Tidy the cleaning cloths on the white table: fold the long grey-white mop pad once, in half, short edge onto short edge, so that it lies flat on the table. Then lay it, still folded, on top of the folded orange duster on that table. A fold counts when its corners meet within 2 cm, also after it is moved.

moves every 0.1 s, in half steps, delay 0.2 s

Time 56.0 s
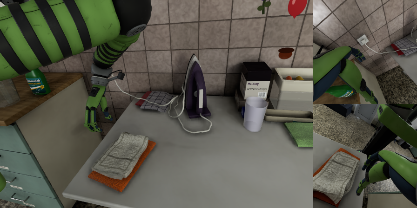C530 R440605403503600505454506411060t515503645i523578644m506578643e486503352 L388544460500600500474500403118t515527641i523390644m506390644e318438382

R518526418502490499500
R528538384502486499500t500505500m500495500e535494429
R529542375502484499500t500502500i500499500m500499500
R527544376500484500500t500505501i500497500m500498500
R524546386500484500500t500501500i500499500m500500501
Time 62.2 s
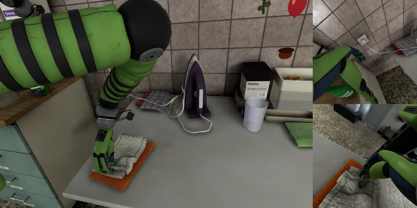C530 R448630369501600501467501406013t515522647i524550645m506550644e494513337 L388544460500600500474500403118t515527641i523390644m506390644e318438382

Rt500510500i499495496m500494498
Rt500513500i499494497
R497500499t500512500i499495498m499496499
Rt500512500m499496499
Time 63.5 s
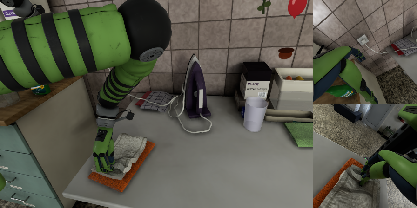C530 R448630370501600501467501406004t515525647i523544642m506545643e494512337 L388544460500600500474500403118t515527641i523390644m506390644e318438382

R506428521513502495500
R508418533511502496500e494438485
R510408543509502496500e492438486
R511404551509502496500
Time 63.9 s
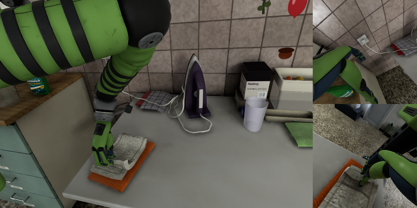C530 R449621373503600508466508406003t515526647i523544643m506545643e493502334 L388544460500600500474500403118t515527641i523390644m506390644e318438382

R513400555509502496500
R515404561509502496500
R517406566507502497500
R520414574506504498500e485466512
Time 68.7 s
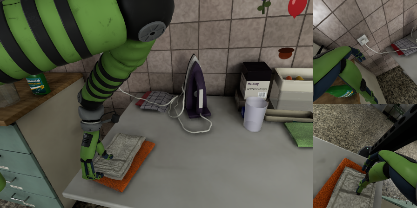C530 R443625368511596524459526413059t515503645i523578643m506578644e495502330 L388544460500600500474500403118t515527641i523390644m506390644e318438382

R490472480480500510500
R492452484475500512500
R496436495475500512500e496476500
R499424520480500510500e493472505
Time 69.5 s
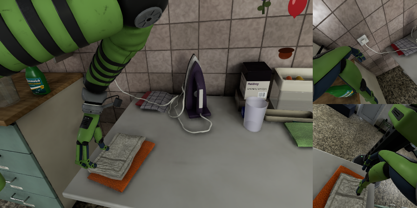C530 R442609372502600506457506410060t515503645i523578643m506578644e493496332 L388544460500600500474500403118t515527641i523390644m506390644e318438382

R481472619500504500500e474522577
R480474621e472526577
R482476614502504499500e467522577
R487482582e476518554
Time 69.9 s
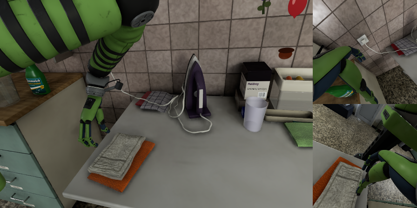C530 R440605389502600505455505411060t515503645i523578643m506578644e489499344 L388544460500600500474500403118t515527641i523390644m506390644e318438382

R491490544
hold
hold
hold
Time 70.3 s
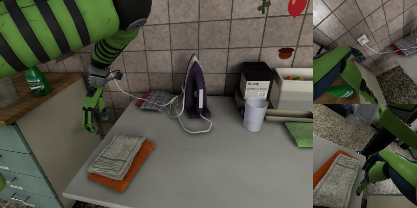C530 R438603400502600505454505411060t515503645i523578643m506578644e486501350 L388544460500600500474500403118t515527641i523390644m506390644e318438381

hold
hold
hold
hold
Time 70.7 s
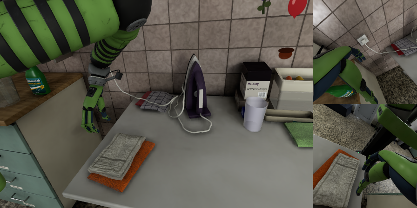C530 R438603400502600505454506411060t515503645i523578643m506578644e486501350 L388544460500600500474500403118t515527641i523390644m506390644e318438382

hold
hold
hold
hold
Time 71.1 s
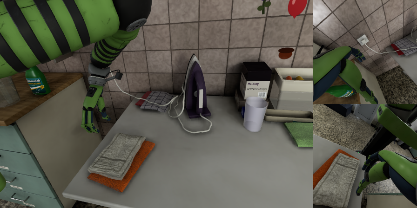C530 R438603400502600505454506411060t515503645i523578643m506578644e486501350 L388544460500600500474500403118t515527641i523390644m506390644e318438382

done
